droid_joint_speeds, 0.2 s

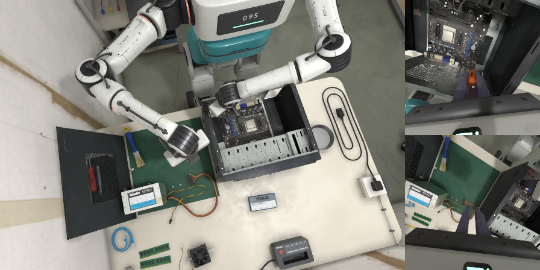R joints 104 52 -96 95 99 -94 23, 484 -281 982, 0 0 -100, -34 94 0, 16. L joints 103 -11 -114 89 -65 65 115, 300 -107 849, -17 1 -99, 42 -90 -8, 20. Torso joints 345. Base. Camera 609 -260 1802, -22 5 -97, 25 97 -1

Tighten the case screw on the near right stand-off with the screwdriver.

[0.00, 0.00, 0.00, -0.01, 0.00, 0.00, 0.00, 0.88, 0.01, 0.02, -0.01, 0.07, -0.02, -0.03, 0.04, 1.00, 0.000, 0.000, 0.000, 0.00]
